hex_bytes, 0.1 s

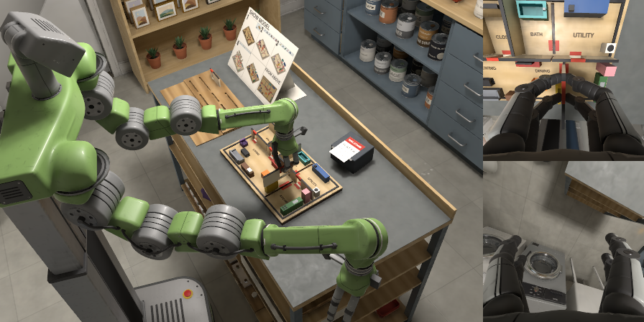R 166 1055 518, 0 100 0, 61 0 80, 126, tips 18 -74 147, 18 74 147, -18 74 147, -18 -74 147. L 38 1224 1109, 0 100 0, 51 0 -86, 0, tips 19 8 146, 18 -8 146, -18 -8 146, -18 9 146. Base. Camera 1353, -7 73 68, 100 10 0

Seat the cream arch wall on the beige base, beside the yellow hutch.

8008008008008008000008008008008008008008008008008008008007FF80980B800800800FFF800800800800800800800800800800800800800800800
